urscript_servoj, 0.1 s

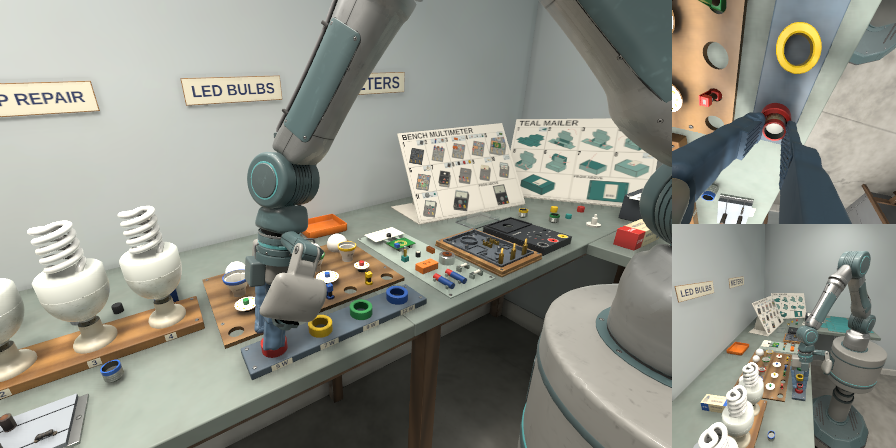R joints -45 34 113 22 29 -64, 371 408 37, -5 21 -98, -100 -2 4, 25. Torso joints 136. Base. Camera -42 502 385, 82 -43 -37, -48 -87 -6
servoj([-0.7916, 0.5869, 1.9664, 0.3876, 0.4983, -1.1237])
rq_move(184)
set_torso([0.136])
set_base([0.000, 0.000, 0.0000])

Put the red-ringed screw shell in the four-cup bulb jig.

servoj([-0.7914, 0.5889, 1.9647, 0.3877, 0.4996, -1.1245])
rq_move(214)
set_base([0.000, 0.000, 0.0001])
